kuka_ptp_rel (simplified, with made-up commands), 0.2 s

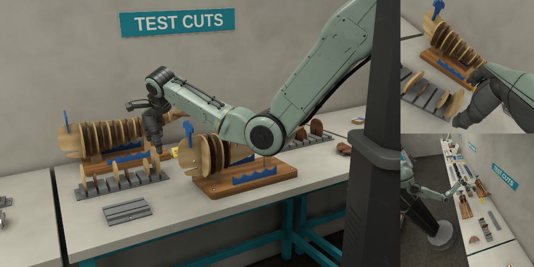R joints -56 29 84 -25 -80 31, 520 521 928, 9 -3 -100, 93 36 7, 99, tips 20 -3 149, 27 115 152, 5 115 150, -16 116 146. Torso joints 669. Base. Camera -574 341 1307, 95 2 -31, 1 -100 -5

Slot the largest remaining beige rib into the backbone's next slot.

PTP_REL {A1 0.02, A2 -1.15, A3 -2.78, A4 -0.36, A5 3.58, A6 1.72}
GRIP(84.2)
SET_thumb({thumb_x 0.1, thumb_y 7.4, thumb_z 0.1})
SET_index({index_x -0.1, index_y -7.1, index_z 0.0})
SET_middle({middle_x 0.0, middle_y -6.6, middle_z 0.0})
SET_ring({ring_x 0.0, ring_y -6.8, ring_z 0.0})
